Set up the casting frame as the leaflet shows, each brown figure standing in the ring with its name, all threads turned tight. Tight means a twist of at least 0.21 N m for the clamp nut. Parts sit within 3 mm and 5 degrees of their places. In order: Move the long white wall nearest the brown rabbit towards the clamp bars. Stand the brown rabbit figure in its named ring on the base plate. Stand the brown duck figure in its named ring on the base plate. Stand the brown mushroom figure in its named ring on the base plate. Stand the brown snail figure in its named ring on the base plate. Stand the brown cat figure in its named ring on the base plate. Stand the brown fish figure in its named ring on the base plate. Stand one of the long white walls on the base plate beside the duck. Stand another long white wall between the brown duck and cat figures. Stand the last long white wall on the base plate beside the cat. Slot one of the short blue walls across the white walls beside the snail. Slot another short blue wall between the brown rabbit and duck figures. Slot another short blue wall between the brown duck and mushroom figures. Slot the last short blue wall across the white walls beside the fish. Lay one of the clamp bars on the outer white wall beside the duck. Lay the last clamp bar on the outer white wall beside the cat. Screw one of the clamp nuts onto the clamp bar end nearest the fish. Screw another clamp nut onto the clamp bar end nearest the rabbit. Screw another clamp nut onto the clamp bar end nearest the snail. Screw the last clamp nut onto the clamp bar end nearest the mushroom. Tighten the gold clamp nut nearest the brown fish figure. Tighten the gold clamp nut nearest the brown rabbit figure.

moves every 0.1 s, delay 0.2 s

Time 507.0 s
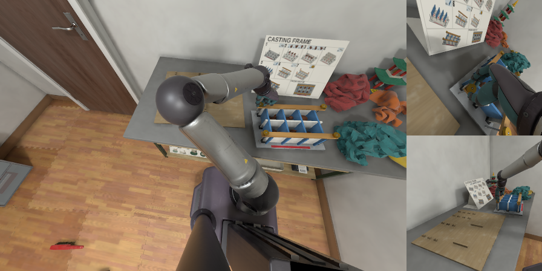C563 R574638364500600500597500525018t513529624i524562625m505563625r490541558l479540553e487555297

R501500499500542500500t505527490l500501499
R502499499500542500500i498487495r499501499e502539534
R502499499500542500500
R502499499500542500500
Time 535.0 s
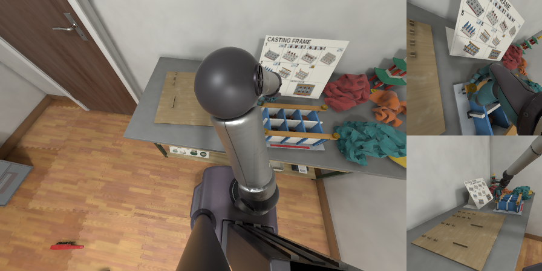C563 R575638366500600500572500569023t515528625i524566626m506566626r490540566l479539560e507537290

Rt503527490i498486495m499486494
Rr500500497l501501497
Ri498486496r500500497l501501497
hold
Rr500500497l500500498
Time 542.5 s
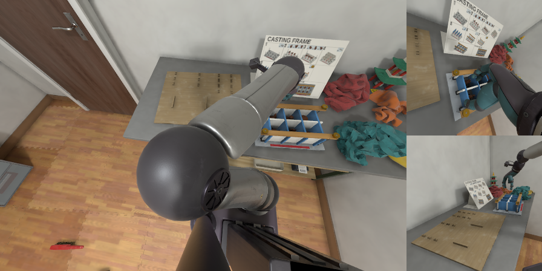C563 R568610344500600500573500568060t515509624i524584625m506584625r490540566l479539559e493538259

hold
hold
hold
hold
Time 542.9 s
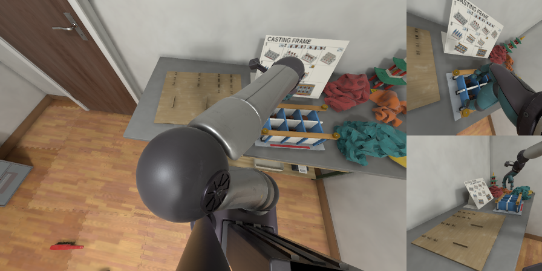C563 R568610344500600500573499568060t515509624i524584625m506584625r490540566l479539559e493538259

hold
hold
hold
hold
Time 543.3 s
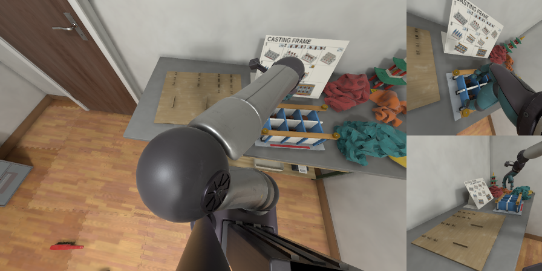C563 R568610344500600500573499568060t515509624i524584625m506584625r490540566l479539559e493538259

done
